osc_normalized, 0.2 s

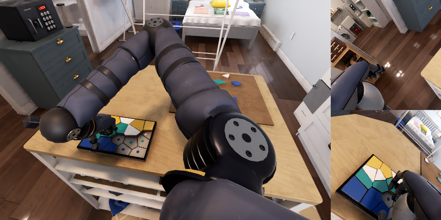R 426 -241 57, 0 0 -100, 37 -93 0, 31, tips 16 15 108, 16 79 108, 6 43 74, -10 40 66, -21 39 60. L 610 -8 232, 1 0 -100, -100 0 -1, 96, tips 15 12 123, 21 -106 124, 4 -106 125, -13 -107 122, -28 -104 102. Base. Head -61 44. Camera 90 -72 496, 35 -63 -70, -88 -48 0

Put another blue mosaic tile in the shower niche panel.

[-0.017, -0.113, 0.004, -0.001, 0.001, 0.021, 0.30, -0.003, -0.006, 0.006, -0.003, 0.006, 0.010, 0.000, 0.000, 0.000, 0.000, 0.000, 0.000, 0.000, 0.000, 0.000, 0.000, 0.000, 0.000, 0.000, 0.000, 0.000, -1.00, 0.000, 0.000, 0.000, 0.000, 0.000, 0.000, 0.000, 0.000, 0.000, 0.000, 0.000, 0.000, 0.000, 0.000, 0.000, 0.000, 0.000, 0.000, 0.000, 0.000]
